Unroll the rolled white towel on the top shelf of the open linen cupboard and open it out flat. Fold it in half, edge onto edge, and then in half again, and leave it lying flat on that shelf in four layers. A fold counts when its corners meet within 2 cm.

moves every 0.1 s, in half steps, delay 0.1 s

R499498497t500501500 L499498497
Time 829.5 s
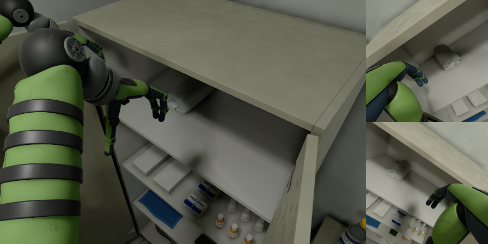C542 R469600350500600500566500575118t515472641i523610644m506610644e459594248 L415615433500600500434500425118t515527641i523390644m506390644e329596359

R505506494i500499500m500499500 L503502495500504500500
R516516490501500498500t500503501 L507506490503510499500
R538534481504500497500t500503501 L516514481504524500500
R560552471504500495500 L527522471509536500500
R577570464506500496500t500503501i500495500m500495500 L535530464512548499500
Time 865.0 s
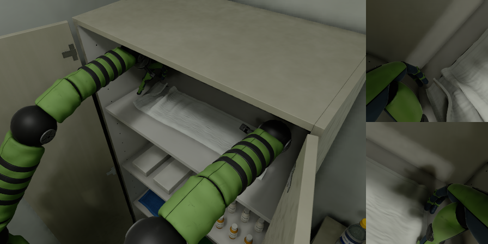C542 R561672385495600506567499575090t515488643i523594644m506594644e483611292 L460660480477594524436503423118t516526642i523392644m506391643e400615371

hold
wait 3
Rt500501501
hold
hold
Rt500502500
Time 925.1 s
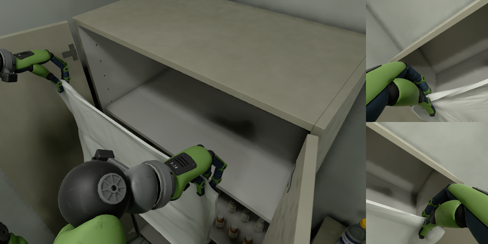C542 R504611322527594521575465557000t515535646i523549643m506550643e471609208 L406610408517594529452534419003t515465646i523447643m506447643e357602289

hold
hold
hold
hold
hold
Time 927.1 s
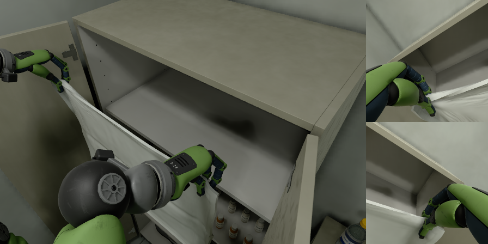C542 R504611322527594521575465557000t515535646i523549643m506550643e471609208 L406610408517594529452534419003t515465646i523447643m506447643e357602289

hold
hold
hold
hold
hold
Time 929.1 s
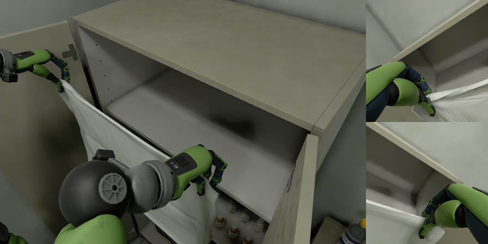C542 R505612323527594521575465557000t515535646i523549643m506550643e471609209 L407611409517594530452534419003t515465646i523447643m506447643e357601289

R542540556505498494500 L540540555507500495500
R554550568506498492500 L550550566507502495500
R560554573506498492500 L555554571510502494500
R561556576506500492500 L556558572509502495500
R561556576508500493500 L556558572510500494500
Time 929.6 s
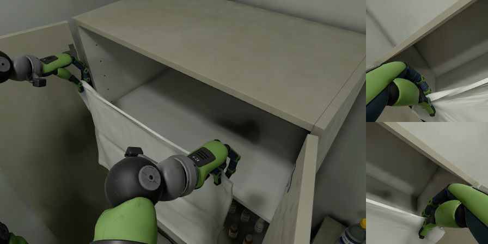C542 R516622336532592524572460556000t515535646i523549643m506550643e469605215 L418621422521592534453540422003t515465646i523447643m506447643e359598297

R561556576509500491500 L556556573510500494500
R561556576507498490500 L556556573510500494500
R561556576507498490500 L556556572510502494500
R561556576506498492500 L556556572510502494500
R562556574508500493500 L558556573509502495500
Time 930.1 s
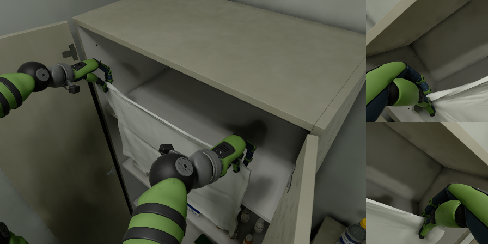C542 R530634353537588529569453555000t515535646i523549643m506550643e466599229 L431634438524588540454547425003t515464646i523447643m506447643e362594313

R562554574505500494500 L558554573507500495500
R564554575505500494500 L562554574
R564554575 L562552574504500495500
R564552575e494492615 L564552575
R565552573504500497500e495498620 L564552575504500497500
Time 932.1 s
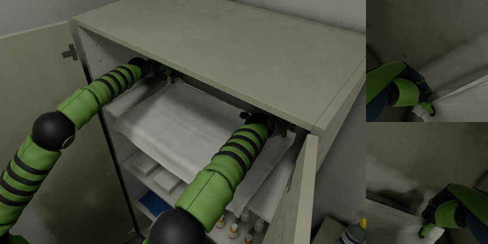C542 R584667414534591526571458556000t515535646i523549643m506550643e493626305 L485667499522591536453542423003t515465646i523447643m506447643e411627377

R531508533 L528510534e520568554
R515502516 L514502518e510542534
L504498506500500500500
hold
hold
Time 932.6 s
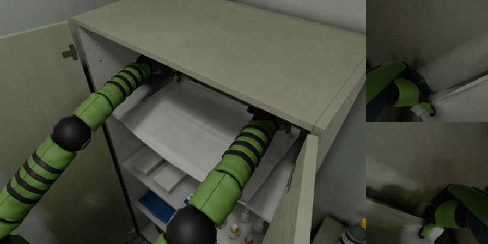C542 R588668418532591525572459556000t515535646i523549643m506550643e497635310 L489668504521591535452540422003t515465646i523447643m506447643e414636384

L496498498
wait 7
R499498497
L498498499
R500498500t501511499i499493497m500497498 L500498500t501491499i499507498
R502500501t501503500i500498499m500499500 L501500503t501500500i500502500m500501500
R501500503t500494500i500505500m500504500 L501500503t500507500i500499501m500499501
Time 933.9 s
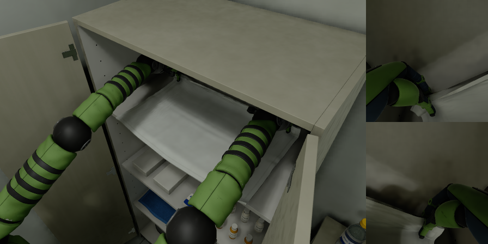C542 R588668419532591525572459556000t515535646i523549644m506550643e497636311 L489668504521591535452541422003t515465646i523447643m506447643e414636384

R501500503t500496500i500501500m500501500 L501500503t500507500i500498500
R501500503t500490501i499506500m501507501 L501500503t500510500i500495500m500496500
R501498503t500494500i500502500m500502500 L502500501t500506500i500498500m500498500
R501498503t500492500i500506500m500506500 L502500501t500506500i500495500m500495500
R501498503t500498500i500502500m500502500 L502500501t500502500i500498500m500497500
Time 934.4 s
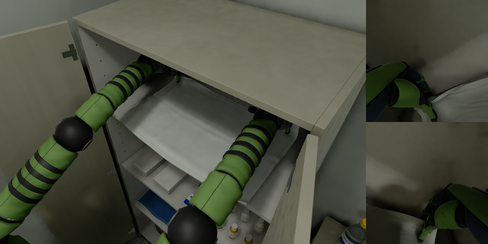C542 R589669420532591525572459556014t515526646i523556644m506556643e498638312 L490668505521591535452540422018t515476647i523443644m506443644e414638386

R501498503t500493500i500507500m500507500 L501498503501500498500t500504500i500495500m500495500
R501496503501500498500t500497500i500502500m500502500 L503494504504500497500t500502500i500498500m500498500
R500488504505500494500t500494500i500505500m500505500 L504486506507500495500t500504500i500496500m500496500
R501476503511500487500 L505478507512500493500
R501464503516500481500t500497500 L505466507519500487500m500498500
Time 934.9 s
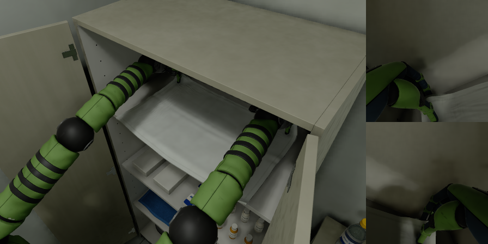C542 R590668421534590526571457556027t515520647i523562644m506562644e498638313 L491668506522590537453543423028t515480647i523438644m506437644e414639386

R498456499518500477500 L505456504525500485500
R489446490516498481500 L496446494522500486500
R477440478511500486500t500499500i500501500m500501500 L485440480518500491500t500501500i500499500m500499500
R460440454 L465438458509500495500
R442446436t500498500i500502500m500502500 L448444437503500499500t500502500i500498500m500498500
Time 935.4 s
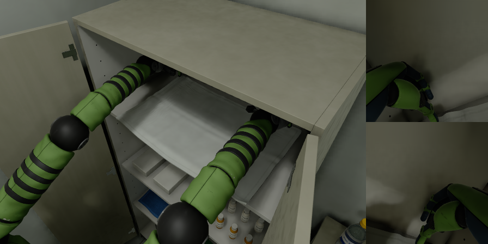C542 R589658420545582536564443551031t515518647i523564644m506564644e490626308 L492657507530582549457558430031t515482647i523436644m506436644e411629380

R426458418498500504500t500497500i500502500m500502500 L430458420496500503500t500503500i500498500m500498500
R415470405495500506500i500502500 L419470405494498504500
R412482397494502508500t500497500i500503500m500503500 L414482398491498505500t500503500i500497500m500497500
R408486396492502507500m500502500e439424402 L411486395491498505500m500498500
R406488395494502508500t500497500i500503500m500503500 L408488396491498505500t500504500i500496500m500497500
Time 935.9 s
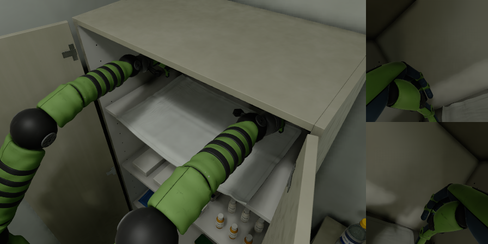C542 R573650402543583534566445551038t515514647i523568644m506568644e474606291 L476650489529583547457555429038t515486647i523433644m506432644e397608362

R406490395494502508500 L409488394490498506500t500502500i500498500
R407496393494502508500t500497500i500502500m500502500 L409494394t500503500i500498500m500498500
R408502396495502506500 L409498394493498505500t500501500
R408508396495502506500m500501500 L408506396493498505500m500499500
R408512396495502506500 L409510394493498505500
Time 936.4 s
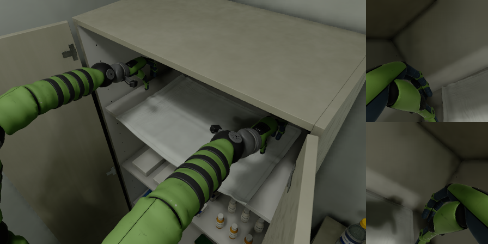C542 R554649380540586531569450552045t515511646i523571644m506570644e465596265 L457649466526586543456550426045t515489646i523430644m506430644e380596342

R408516396495502506500 L409514394494498504500
R408516396495502506500 L408514396494498504500
R410516401 L411514399494498504500
R416516406496500505500 L416512406494498504500e446498405
R430512424496500505500 L433510423
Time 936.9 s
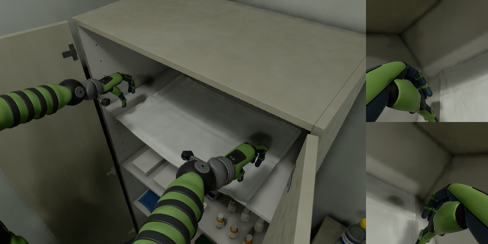C542 R534653358537589528571454553045t515510646i523571644m506571644e466597236 L438653444523589540456546423045t515489646i523429644m506429644e363593322

R450508443 L450504443496498503500
R471504468 L469500467
R486502487
R495500497
hold
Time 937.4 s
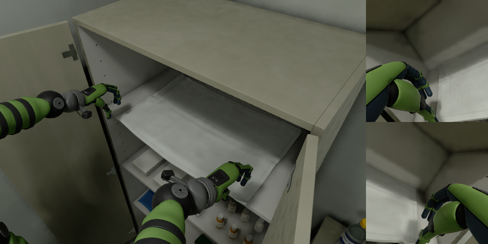C542 R526655349535590527572456553045t515510646i523571644m506571644e467600227 L429654435522590538456544422045t515489646i523429644m506429644e359593314

hold
hold
hold
R497498496
L497498496
hold
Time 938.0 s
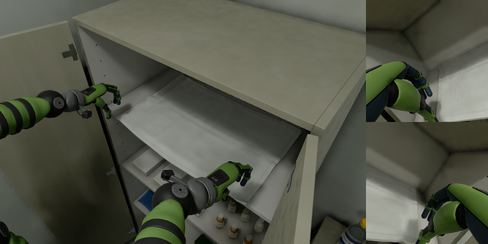C542 R526655349535590526572456553045t515510646i523571644m506571644e467600227 L430654435522590538456544422045t515489646i523429644m506429644e360593314

hold
L498498499
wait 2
R499512502503500495500 L501512498505500498500
R501528503507502490500 L503530499512500494500
R505556507513502482500 L508558502519500489500
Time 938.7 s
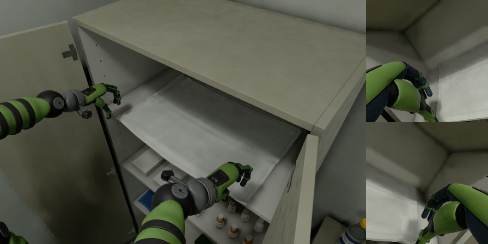C542 R526656349537589527572455553045t515510646i523571644m506571644e467600227 L430655435522589539456545422045t515489646i523429644m506429644e359593314

R507576512518500477500 L513578506525500485500
R510584520518498477500 L518586513525500485500
R512580526513498482500 L523580518520500490500
R517564528 L523564522512502493500
R517552524504500495500 L521550521
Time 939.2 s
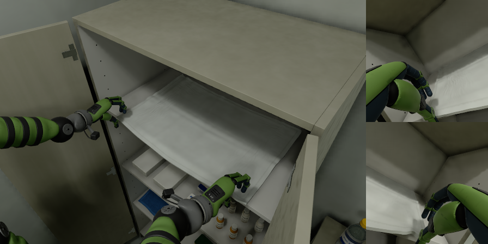C542 R529671353549580536564440547045t515510646i523571644m506571644e466597239 L434670438529580552461560430045t515489646i523429644m506429644e352591334

R513538515 L513536515
R505526507 L505526507
R497514496 L497514496
R490506489t500501500i500499500m500499500 L490506489t500499500i500501500m500501500e488500506
R488504483500500500500t500502500i500498500 L487502485500500500500t500496500i500503499m500502499e483500498
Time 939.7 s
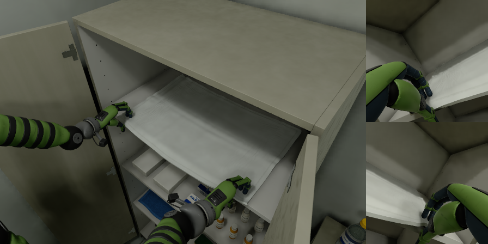C542 R532677356550579537563438546047t515510646i523572644m506572644e466596246 L436677440531579554461562432046t515489646i523429644m506428644e354591341

R486500482501500498500t500501500i500498500m500499500 L485500484501500498500t501491501i500507498m500505499e479500497
R490498484502500496500i500499500 L486498489503500499500t501486501i499511497m499507498e486500498
R492498489502500496500t500504500i499496499m500497499 L490496493504500497500t501487501i499511498m499507499e488500501
R496496494502500496500t500501500i500497500 L493496497505500498500t500490500i499510499m500507499e494500504
R500494496504500495500t500504500i500494500m500492500 L494496499505500498500t500492500i499509499m500507500e495500506
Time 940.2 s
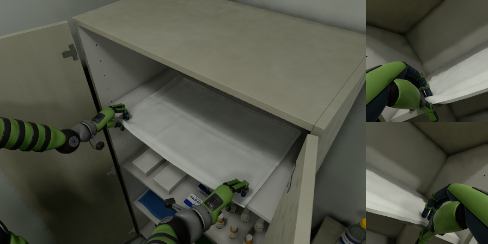C542 R530677353551577538562436546043t515513647i523571644m506572644e466596243 L435676438532577555462564433024t516474648i522436642m506434643e350591341

R499492497504500495500t500505500m500495500 L494496499505500498500t500493499i499509498m500507499e495500506
R500492496504500495500i500494500m500494500 L494496499504500497500t500494499i500509498m500507499e495500506
R499494497503500495500t500505500i500494500m500494500 L496496500504498497500t500496499i500508499m500506499e497502505
R500494496503500495500t500505500i500494500 L496496500504500497500i500507500m500505500e497502505
R500494496503500495500t500505500i500493500m500494500 L496496500505500498500t500499500m500504501e497502505
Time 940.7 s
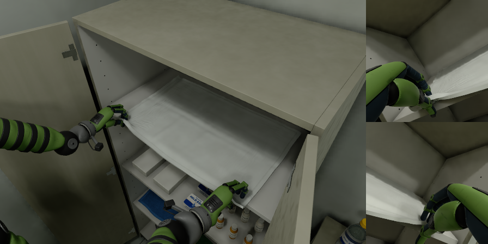C542 R530676353554574540560433544029t515520647i524563644m506564644e466596243 L434675439533574558463567436008t515466647i523444642m506443642e349591342

R502492496504500495500t500505500i499493499m500494499 L494496499506500496500t500498500m500504501
R501492498505500494500t500505500i499493499m500494499 L496496500506500496500t500499500i500505499m500504500
R501494498t500505500i500493500m500494500 L495494502506500496500
R499494497503500495500t500504500i500495500m500495500 Lt501493499i499507498m500505498
R499494497504500497500t500504500i500494500m500495500 L496496500504500497500t501488499i498509497m500505498
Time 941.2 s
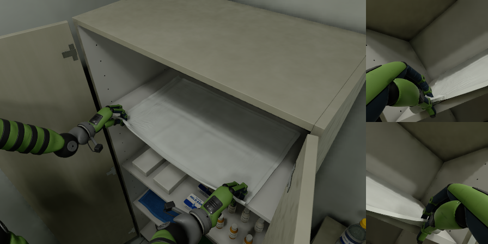C542 R531675353557571542557429542012t515527647i523554645m506555644e466596244 L434674439535571561465571439004t515467647i523448643m506448643e348591344

R497496496504500497500t500504499i500493499m500494499 L496496498t501488499i498509497m500505499
Ri500493499 Lt501488499
Rt500504499i500493499m500495500 Li498509497m500505499
Rt500501500i499498499m500495500 Lt501488499
Rm500494500 Li498509497
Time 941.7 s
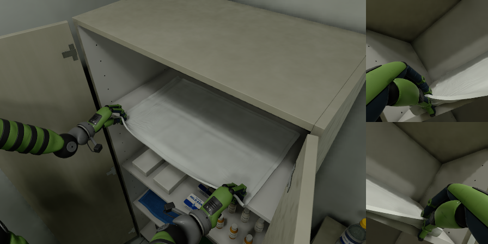C542 R531674352558569543556428541004t515530646i524549645m507549645e466596244 L434674439536570562466572440001t515465646i523450643m506450643e348591344

Rt500503500i498494498m499498499 Lt501487499
Rt500509500i498491497m499497497
Rt501515499i497488495m499495496
Rt501517499i497488495m500494497
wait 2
R495496493497500501500 L494494495499500502500
R492490489496500503500 L488490492496500503500
R485480480495498506500 L481480484494500504500i499509496e484496455
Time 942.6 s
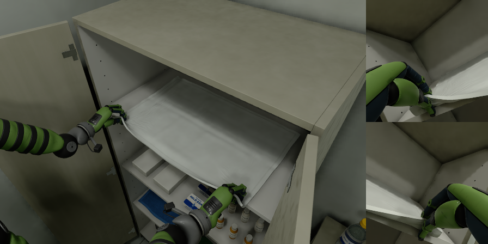C542 R531674352558570543556428541002t515531646i524547645m506549644e466596242 L433673439536570562465572439000t515465647i522450643m506450643e347591343

R480468473493498510500 L476470477490502506500e492496421
R476458466489498513500 L470458470488502507500e497496396
R474452463489498514500 L466450468485502508500e493500390
R474446463488498516500 L466444468482500509500e490506393
R473440465487498518500 L466440470479500512500e494512397
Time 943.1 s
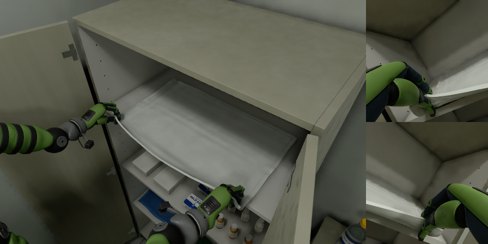C542 R527667346551577539561436546002t515531646i523546645m506549644e467600225 L428667434533576555461564434000t515465647i523450643m507450643e345591324

R472434466486500520500 L468434469478500514500
R470432466483500521500e504526442 L466432468478500514500
R470432466483500521500 L469432467478500514500
R469432467482500523500 L469432467476500513500
R471436468483500521500 L470434470476500513500
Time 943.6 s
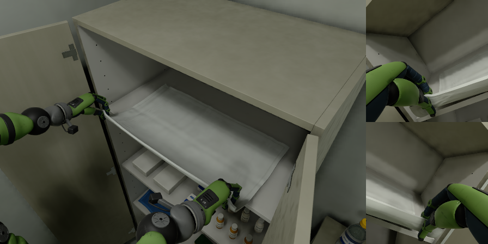C542 R520654338539587530569450552002t515531646i523546645m506549644e468606212 L421654427525587542455549425000t515465647i523450643m506451643e346595305

R472440471483500521500 L471438473478498514500
R478452476488500516500 L477452478483500512500e530510470
R484464483490500511500 L484464483488500507500
R491480491495500506500 L489482490
hold
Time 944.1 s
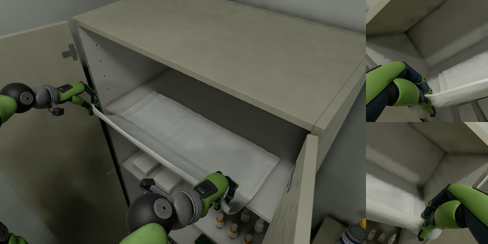C542 R515644333528594522575465556002t515531646i523546645m506549644e468607210 L416643421518594530452535420000t515466647i523450643m506451643e351597299

L496498500
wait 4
L496500503
hold
hold
L497500501
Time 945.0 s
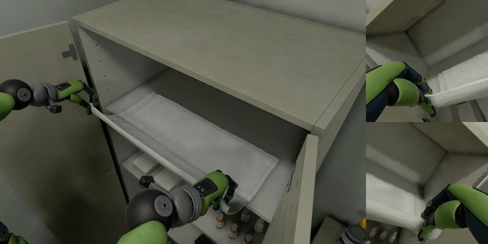C542 R515643333527594521575466557002t515531646i523546645m506549644e468607210 L416643421518594530452535419000t515466647i523450643m506451643e351597299

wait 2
R494498495 L495500497
R489498490 L491500491
R484498483 L484498483
R482498478 L479498479e500510473
R483496481 L480496481e506510474
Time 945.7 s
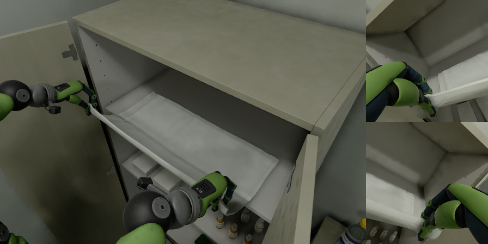C542 R513643331527594521575466557002t515531646i523546645m506549644e468608208 L414643419518594530452535419000t515466647i523450643m506451643e349597297

R488492488 L487494489499500502500e513508482
R503486508 L503486508
R518478527 L518480527
R536472549 L536472549
R547470563500498500500 L546470562
